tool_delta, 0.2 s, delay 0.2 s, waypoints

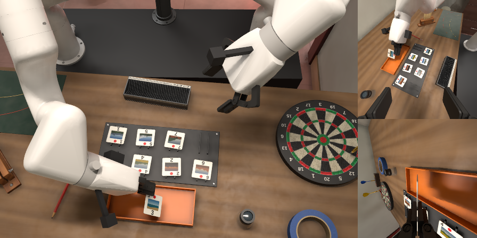R -101 799 208, 71 70 -7, -69 72 8, 1. L 68 627 377, -64 74 -19, -28 0 96, 89. Camera 881, -2 90 44, 100 3 0

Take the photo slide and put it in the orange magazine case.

R501520521500500500499 L500500500500499501500
